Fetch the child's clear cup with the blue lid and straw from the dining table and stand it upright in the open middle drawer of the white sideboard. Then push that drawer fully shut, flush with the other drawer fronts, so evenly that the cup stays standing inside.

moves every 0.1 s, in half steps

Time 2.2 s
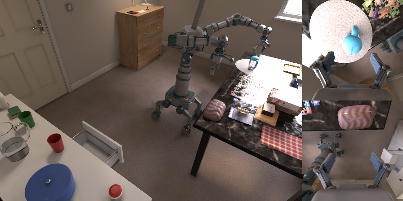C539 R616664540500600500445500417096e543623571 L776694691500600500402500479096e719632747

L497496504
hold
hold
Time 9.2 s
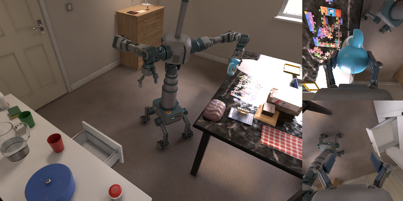C539 R493664491500600501411500454096e449623553 L681685606500600500417500556073e690655687

B508430432
B508429431
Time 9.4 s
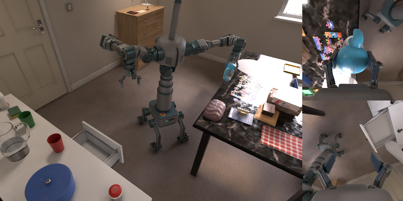C539 R465664489500600501407500464096e428623556 L664685584500600500423500564073e682655664

B509428429
B509426429
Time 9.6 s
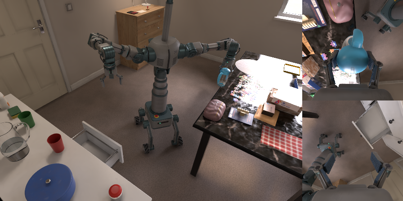C539 R437664491500600500403500474096e407623561 L645685563500600500431500572073e671655641

B509426428
B508425428
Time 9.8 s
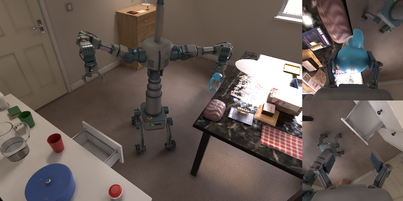C539 R408664495500600501401500485096e386623568 L623685544499600500439500579073e658655618

B508426429
B508427429
